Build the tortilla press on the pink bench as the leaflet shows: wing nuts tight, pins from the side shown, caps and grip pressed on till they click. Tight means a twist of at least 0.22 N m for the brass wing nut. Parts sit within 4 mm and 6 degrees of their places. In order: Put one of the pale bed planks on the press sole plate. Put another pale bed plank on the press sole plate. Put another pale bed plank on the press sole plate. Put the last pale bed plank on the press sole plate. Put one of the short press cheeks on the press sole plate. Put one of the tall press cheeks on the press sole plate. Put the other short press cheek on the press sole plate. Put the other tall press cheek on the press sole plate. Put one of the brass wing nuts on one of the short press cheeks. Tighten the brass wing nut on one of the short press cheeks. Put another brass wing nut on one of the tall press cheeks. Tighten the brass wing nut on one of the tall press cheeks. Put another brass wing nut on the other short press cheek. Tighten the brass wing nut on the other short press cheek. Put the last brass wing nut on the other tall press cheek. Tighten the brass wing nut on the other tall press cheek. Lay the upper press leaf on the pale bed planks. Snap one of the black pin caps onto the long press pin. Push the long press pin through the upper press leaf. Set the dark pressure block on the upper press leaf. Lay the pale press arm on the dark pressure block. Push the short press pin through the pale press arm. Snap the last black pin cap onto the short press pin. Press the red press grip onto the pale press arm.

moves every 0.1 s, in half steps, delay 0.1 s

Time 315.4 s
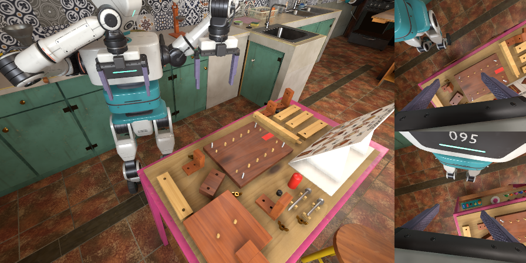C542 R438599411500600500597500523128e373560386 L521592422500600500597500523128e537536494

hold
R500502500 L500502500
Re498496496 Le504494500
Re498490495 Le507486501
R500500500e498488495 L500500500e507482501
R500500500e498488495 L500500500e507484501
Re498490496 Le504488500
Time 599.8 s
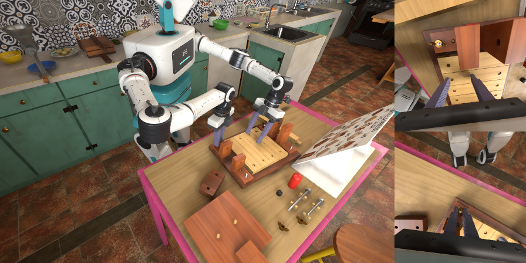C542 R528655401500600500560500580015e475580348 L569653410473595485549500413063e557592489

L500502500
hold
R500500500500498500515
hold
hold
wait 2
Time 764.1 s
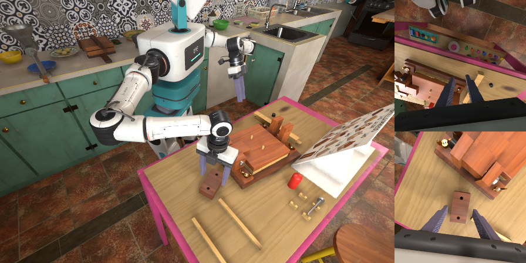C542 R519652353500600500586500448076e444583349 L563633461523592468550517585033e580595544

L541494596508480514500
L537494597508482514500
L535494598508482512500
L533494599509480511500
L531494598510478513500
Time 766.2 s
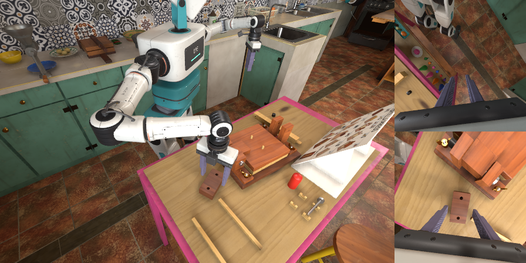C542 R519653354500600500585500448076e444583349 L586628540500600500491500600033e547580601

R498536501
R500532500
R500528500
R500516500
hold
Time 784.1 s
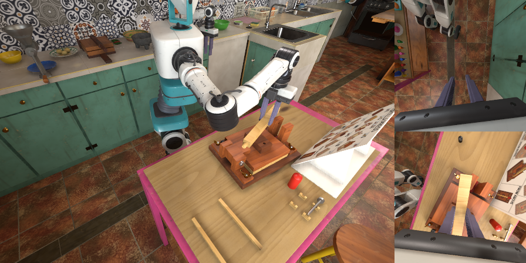C542 R574625403500600501571500430029e518577356 L525628602500600500430500571033e456580625

R483550472498532501500
R493546490
R498530496500504500500
R500514500
hold
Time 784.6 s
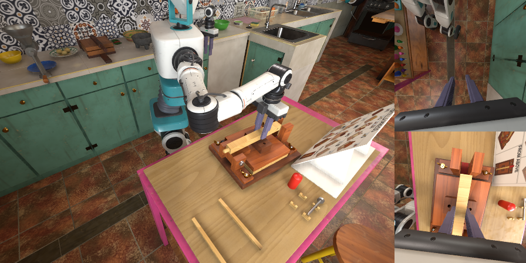C542 R569636395500600500548500412029e506576354 L525628602500600500430500571033e456580625

hold
R500500500
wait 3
R501498502
R502500505499500503500
R506500508
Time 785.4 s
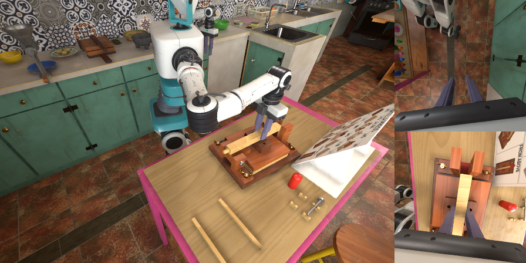C542 R570636395500600500548500413029e507576354 L525628602500600500430500571033e456580625

R508500508
R507500506
R509498505
R510498507
R509500505
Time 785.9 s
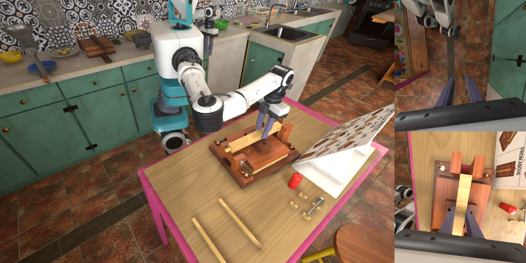C542 R572636397499600500548500412029e511576355 L525628602500600500430500571033e456580625

R509500505
R509498505
R509498505
R509500505
R509500505
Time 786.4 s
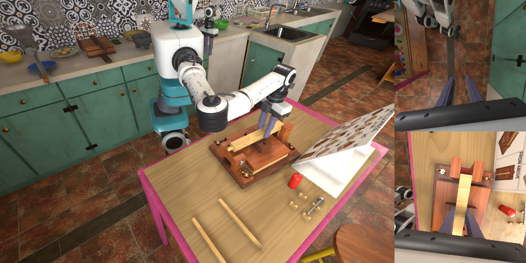C542 R574636398499600500548500413029e513577355 L525628602500600500430500571033e456580625

R510498507
R510498507
R509500505
R509500505
R509498505
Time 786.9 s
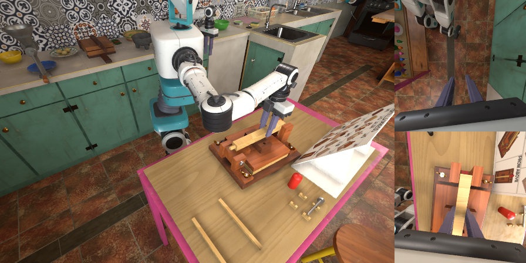C542 R577637400499600500548500412029e516577356 L525628602500600500430500571033e456580625

R509498505
R509498505
R509500505
R509500505
R509502505
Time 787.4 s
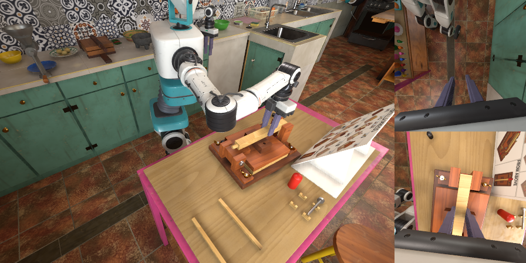C542 R579636401499600500548500413029e519577357 L525628602500600500430500571033e456580625

R506504504
R503506501
R500508500
R500510500
hold
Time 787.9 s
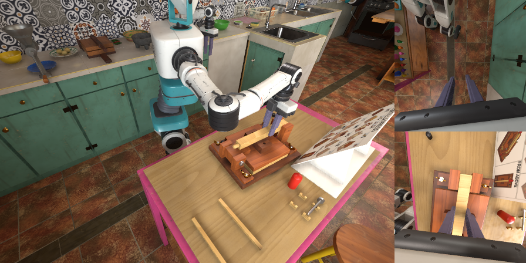C542 R580638402498600499548500413029e521578358 L525628602500600500430500571033e456580625

hold
R500500500500500500500
hold
hold
hold
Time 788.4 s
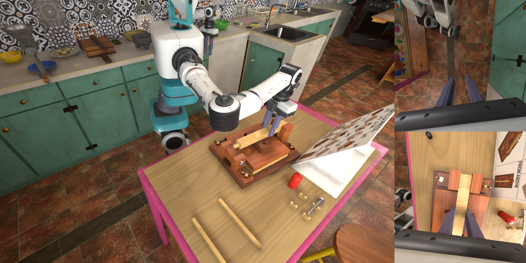C542 R580638402498600499549500413029e522578358 L525628602500600500430500571033e456580625

hold
hold
R499500498501500497513
hold
hold
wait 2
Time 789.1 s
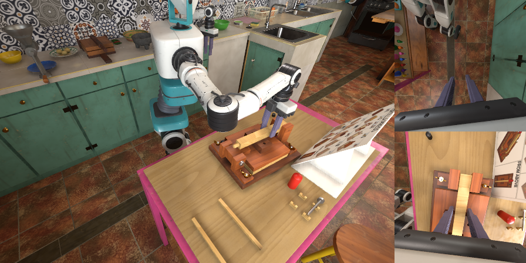C542 R580638402499600499548500413042e521578357 L525628602500600500430500571033e456580625

hold
R500480500
R500458500500504500487
R499448498500518500500
R499448494499536498500
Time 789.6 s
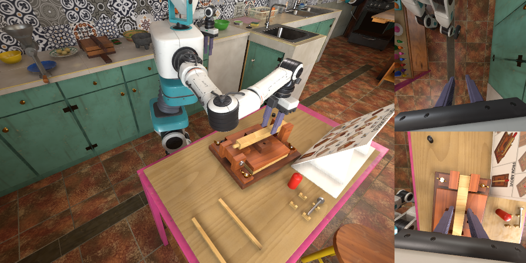C542 R580632402500600500546500411041e521577358 L525628602500600500430500571033e456580625

R500450480498554496500
R499456463498566496500
R500476445498572496500
R502496436498574496500
R503510433500574496500
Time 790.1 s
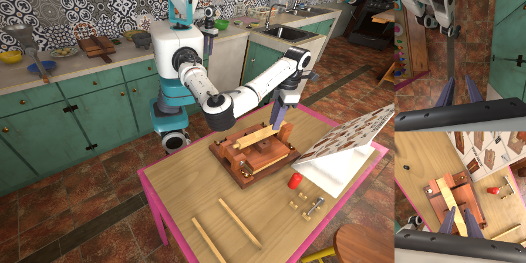C542 R580622392503600498490498401029e518577357 L525628602500600500430500571033e456580625

R503516433499574494500
R507520433499574494500
R513520435499574494500
R520520436499574494500
R523520439500574491500e494506496
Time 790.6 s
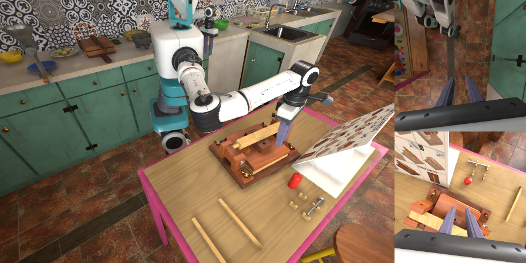C542 R582626374505600495427501432029e509575355 L525628602500600500430500571033e456580625

R528520439502572490500
R533518441502572490500
R536520444503574492500
R540520447502574490500
R543520450502572490500
